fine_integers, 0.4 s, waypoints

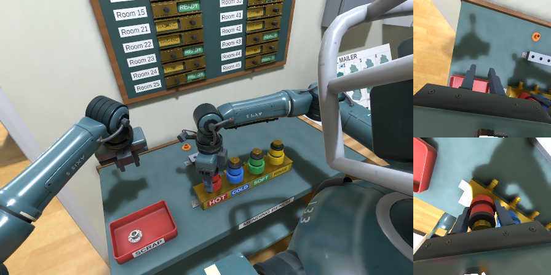R 418 86 74, -2 1 -100, 77 -64 -2, 53. L 494 293 162, 37 2 -93, 6 -100 0, 29. Base. Camera 7 243 552, 76 -28 -59, -39 -92 -7
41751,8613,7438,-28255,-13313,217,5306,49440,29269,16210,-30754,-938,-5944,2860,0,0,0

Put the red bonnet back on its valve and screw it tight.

41766,8608,6690,-28254,-13308,218,4417,49433,29269,16217,-30760,-942,-5949,2860,-5,0,0
